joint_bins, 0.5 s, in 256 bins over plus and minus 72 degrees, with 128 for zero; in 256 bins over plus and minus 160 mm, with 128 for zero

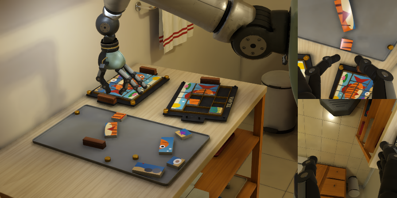R joints 129 0 -110 107 -59 32 109, 404 72 1057, 0 0 -100, 0 100 0, 126, tips 0 -75 145, 23 74 147, 0 74 147, -23 74 147. L joints 17 120 -51 94 -57 26 -10, 264 704 971, -1 -1 -100, 7 100 -1, 29, tips 0 24 145, 23 -102 129, 0 -23 146, -23 -103 129. Torso joints 737. Base. Camera -1057 202 1632, 86 25 -45, 25 -97 -6

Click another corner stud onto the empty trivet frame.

128 129 128 129 128 128 128 255 128 128 128 128 128 128 128 128 128 128 128 128 114 107 144 86 115 131 157 60 128 128 128 128 128 128 128 128 128 128 128 128 128 128 128 128
